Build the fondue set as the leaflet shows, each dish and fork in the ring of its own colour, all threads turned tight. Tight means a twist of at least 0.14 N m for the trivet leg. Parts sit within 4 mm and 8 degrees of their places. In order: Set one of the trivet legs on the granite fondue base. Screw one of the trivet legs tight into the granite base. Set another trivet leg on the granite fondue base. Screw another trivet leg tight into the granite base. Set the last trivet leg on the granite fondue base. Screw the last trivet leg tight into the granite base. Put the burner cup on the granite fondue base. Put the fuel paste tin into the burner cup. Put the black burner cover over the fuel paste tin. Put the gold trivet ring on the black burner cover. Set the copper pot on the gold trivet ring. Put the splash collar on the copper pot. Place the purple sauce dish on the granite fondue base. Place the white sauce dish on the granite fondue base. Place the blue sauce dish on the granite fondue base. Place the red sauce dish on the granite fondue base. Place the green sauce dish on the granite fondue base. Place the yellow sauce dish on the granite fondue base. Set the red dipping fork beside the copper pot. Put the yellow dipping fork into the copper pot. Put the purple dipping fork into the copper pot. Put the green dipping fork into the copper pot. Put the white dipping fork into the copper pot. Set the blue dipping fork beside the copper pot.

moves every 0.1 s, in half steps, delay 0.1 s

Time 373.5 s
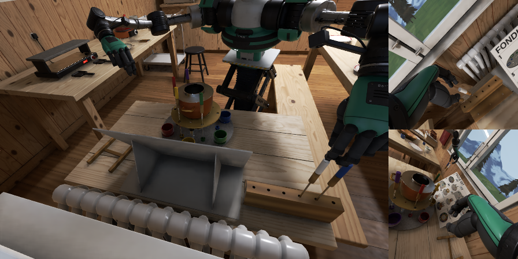C542 R431567414517597480562474426022t515528624i523565626m506565625r490541566l478539559e448548508 L563570309500600503543497590023t515472625i523434626m506434626r490460566l478461560e620536398

hold
hold
L498512499
L497526498
L496540499
L496544499t500498500i500503500m500503500
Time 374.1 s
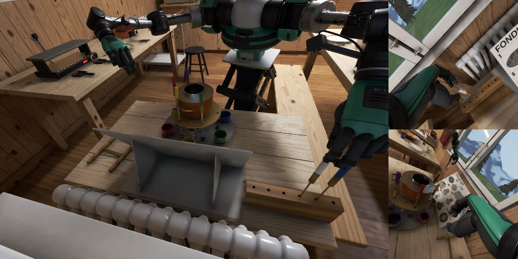C542 R431567414517597480562474426022t515528624i523565626m506565625r490541566l478539559e448547508 L562573309500600502543498590023t515472625i523434626m506434626r490460566l478461560e620538398

L500540500t501495499i500503499m500502499r500500499l501500499
L500530500t500496500i500503500m500502500r499500500l501500500
L502516501t500494500i500506500m500505500
Li500505500r500500501
Lt500495500i500506500m500505500
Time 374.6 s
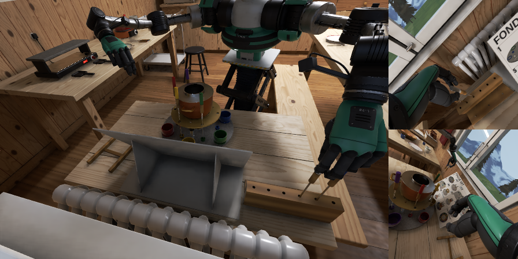C542 R432567414517597480562474426022t515528624i523565626m506565625r490541566l478539559e448547508 L562581308500600502543498590012t515466625i523440626m506439625r490460566l479461559e621541398

Lt500495500i500506500m500505500
Li500506500m500505500
Lt500496499i500502499m500501499r500500499
Lr500500498l500500499
L500496500t501496498l500500498
